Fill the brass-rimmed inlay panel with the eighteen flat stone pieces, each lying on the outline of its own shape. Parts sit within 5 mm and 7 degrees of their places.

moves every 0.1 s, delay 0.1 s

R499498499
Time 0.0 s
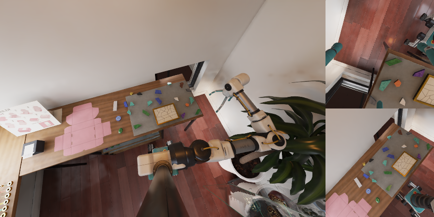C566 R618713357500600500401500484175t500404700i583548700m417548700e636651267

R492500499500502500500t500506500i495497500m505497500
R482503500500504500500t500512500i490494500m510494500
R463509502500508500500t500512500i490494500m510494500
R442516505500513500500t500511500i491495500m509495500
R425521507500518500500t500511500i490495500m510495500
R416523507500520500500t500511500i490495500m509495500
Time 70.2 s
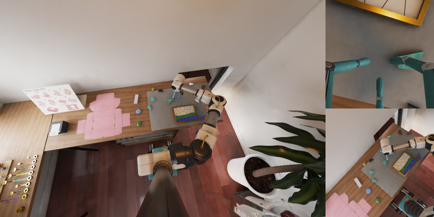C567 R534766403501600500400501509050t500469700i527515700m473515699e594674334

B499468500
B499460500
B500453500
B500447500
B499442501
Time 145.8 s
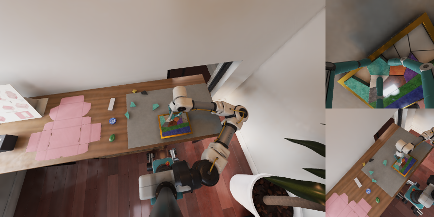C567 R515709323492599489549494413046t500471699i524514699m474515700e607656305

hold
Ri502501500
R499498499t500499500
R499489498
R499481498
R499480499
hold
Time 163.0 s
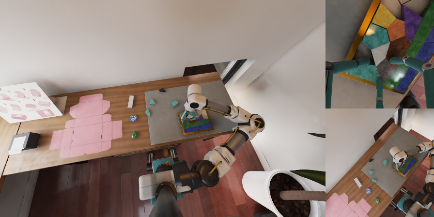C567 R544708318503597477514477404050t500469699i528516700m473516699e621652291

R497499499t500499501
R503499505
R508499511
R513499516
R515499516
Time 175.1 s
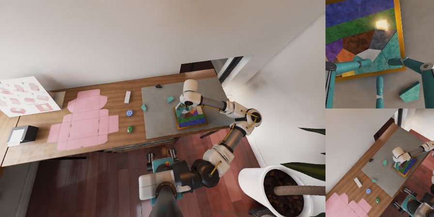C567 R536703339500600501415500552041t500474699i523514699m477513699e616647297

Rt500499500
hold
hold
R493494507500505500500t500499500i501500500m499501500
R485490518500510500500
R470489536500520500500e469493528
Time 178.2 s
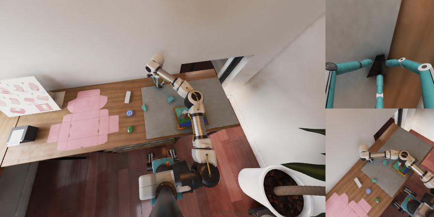C567 R488713401500600500516500599032t500477699i519511699m481511699e543647326

Rt500513496i482490494m519489493
R499498498t500514496i482490494
R499490498m517489493
R501481497500499500500i484491494
R508472491500492500500i484490494
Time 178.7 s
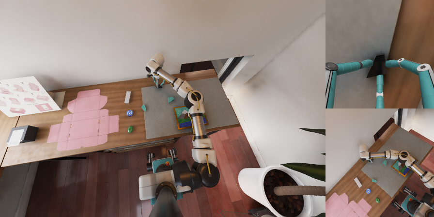C567 R488713401500600500516500599028t500477698i516510698m483510698e543646326

R519469483500483500500
R537470469500467500500e561488496
R554474457500453500500e583491491
R565479448500442500500e594495484
R571484443500437500500e595501477
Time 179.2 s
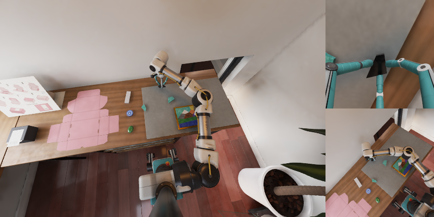C567 R500702392500600501481500598028t500477698i516510698m483510698e567642323

R572491441499435499500e591505470
R572494440499434499500e584508466
R571497440499434499500e580508460
R571498440499433499500
R572499440499434499500
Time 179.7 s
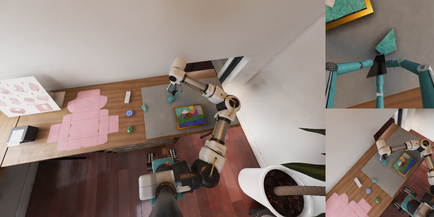C567 R526699370500600501413499550028t500477698i516510698m484510698e599644310

R572500441499434499500
R572501441499434499500
R572503442499434499500
R572507441499434499500
R569510443499436499500i485491495m516488494
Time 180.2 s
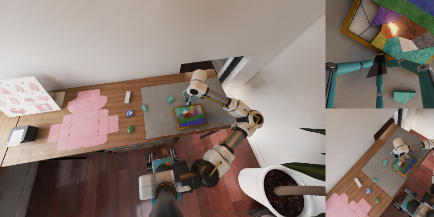C567 R554700348500600501406500466028t500477698i516510698m484510698e624649286

R558513452499445499500
R544514463499458499500
R526511477499473499500
hold
R504502494
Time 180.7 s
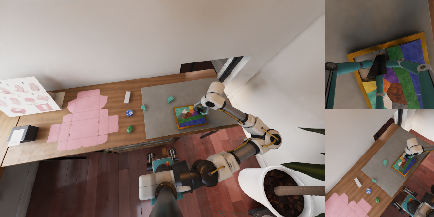C567 R572705333500600500443500418028t500477698i516510698m483509698e634652267

hold
hold
hold
R497500499
R496502499500499499500
R496503498
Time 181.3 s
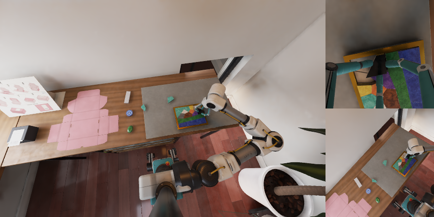C567 R573706332500600500446500416028t500477698i516510698m483509698e634652267

R497504498
R497502497
R497501496
R497500497498500502500t500514496i486490495m517488493
R498499499496500503500
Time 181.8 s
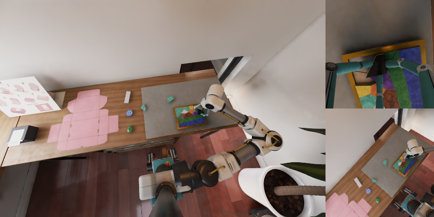C567 R572708332501600500446500416028t500477698i516510698m483509698e634652267

R500499501494500505500
R501499501493500505500
R501499500494500505500
R501499499495500504500t500511497i489493497m513491495
R500500499t500504499i496498499m504497499
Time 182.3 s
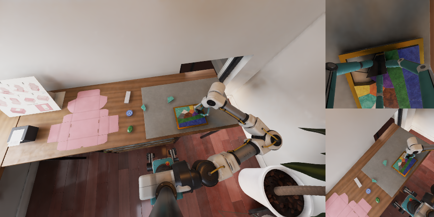C567 R572708332495600492447491416028t500477698i517510698m483509698e634652268

R500500499498500501500t500499500i501500500m499500500
Rt500499500i501501500m499500500
R499499499t500498500i501501500m498501500
Rt500499500
hold
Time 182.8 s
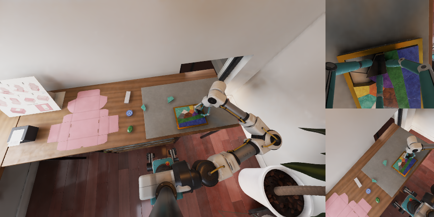C567 R572708332493599490447488416033t500475699i518511699m481511698e634652269

Rt500501500
R499497499t500502500
R499489499
R499480499t500500501i503501500m498501500
R499480498t500498500i504502500
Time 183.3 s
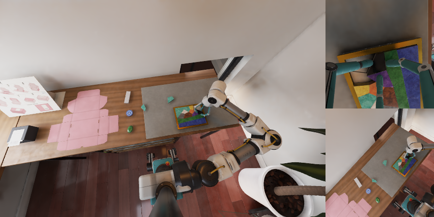C567 R572706332494599490447488416033t500476699i519511699m480511698e634652269

Rt500498501m497502501e500495500
Ri502501501
hold
Rt500499500
hold
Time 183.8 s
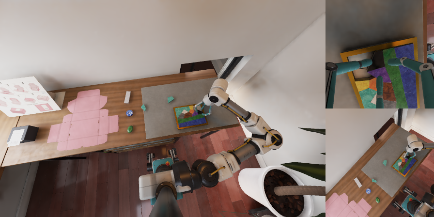C567 R572703331494599490447488416040t500474700i523513700m478513699e634650269

R497497499t500498500i501501500m498501500
R489492501500502500500
R476486502500505499500
R454486505501510498500
R434490507501514497500
R420495508501516497500e466491554
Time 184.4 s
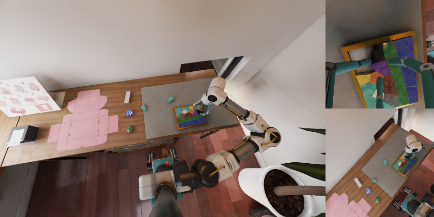C567 R564700333494599490442489420043t500472700i524514700m476514699e629649278

R413498509501518497500
R411498508501518498500
R411498508502519498500
R411499508502519498500e442490554
R411499508502519498500e438490551
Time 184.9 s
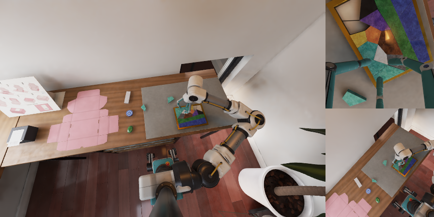C567 R532699336496600493424493435043t500472700i524514700m476514699e611645300

R411499509502519498500e434489547
R411499509502519498500e430490543
R411499509502519499500e427491538
R411499508502519499500e424492533
R411503508503519499500e421494528
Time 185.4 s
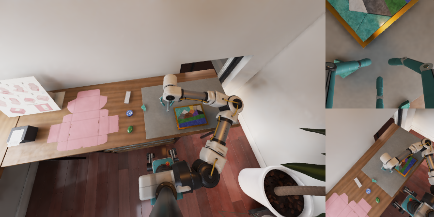C567 R499699341498600495410496456043t500472700i524514700m476514699e583640318

R411507508503519499500e419496523
R411511508503519499500e417500518
R414515508503518499500e419502512
R427517507502515499500
R444518504502512500500
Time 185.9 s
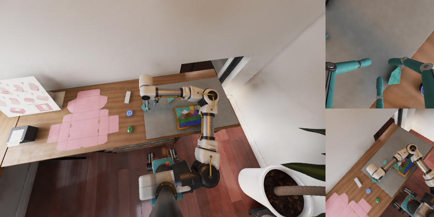C567 R466703345500600498402500480043t500472700i524514700m476514699e552639325

R466513502
hold
R494502500
hold
hold
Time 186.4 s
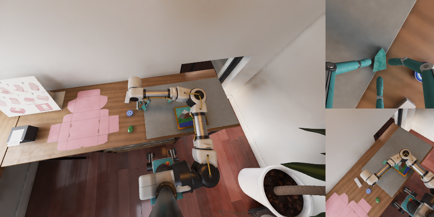C567 R456707347500600500401500488043t500472700i524514700m476514699e545641326

hold
R499507498
R499513498500499500500t500502500i498499500m502499500
R499517498t500505499i494496499m506497499
R500515499t500502500i498498500m502499500
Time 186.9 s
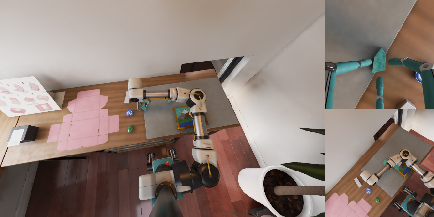C567 R455711347500600500401500487039t500474699i522513700m478513699e545643326

R500510499t500505500i496497500m504498500
Ri496498500m503498500
Rt500505500
Rt500499500i500499500m504498500
Rt500504499i495496498m504497499
Rt500512496i485491495m513492496
Rt500516495i481489493m516491494
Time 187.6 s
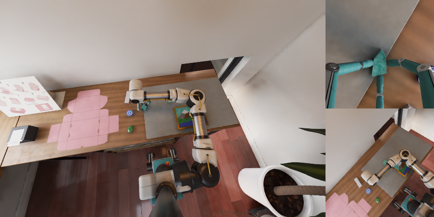C567 R455713347500600500401500487030t500478700i518511699m482510699e545645326

R499498499
R499490499t500513496i484488494m515491494
R501481499
R510473498501502500500
R524469498501505500500e522483498
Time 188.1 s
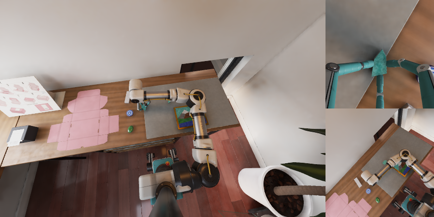C567 R456711347500600500401500487028t500480699i517511699m484510699e546643326

R547470498500509500500e545483496
R567474498500513500500
R582480499500516500500
R589485498500517499500
R591490498499518499500t500514496i483487493m515490494e581500478
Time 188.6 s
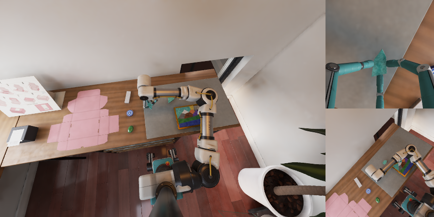C567 R477701346499600501400499501028t500480699i517511699m484510699e569638323

R591494497499518499500t500516495i480485492m518489493e581502472
R591497497499518499500t500514496i483487493m515490494e578503467
R591499497500518499500t500513497i484488494m514491495e576507462
R591499497500518499500e573508457
R591499497500518499500t500513496i484487494e569510453
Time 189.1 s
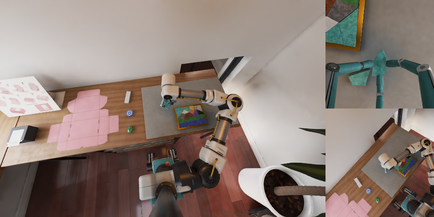C567 R511699346500600500403499525028t500479699i517511699m484510699e599639310

R591501497500518499500e564512450
R591504497499518499500e560514447
R591508498499518499500e555515445
R588511498499517499500
R574514498500514499500
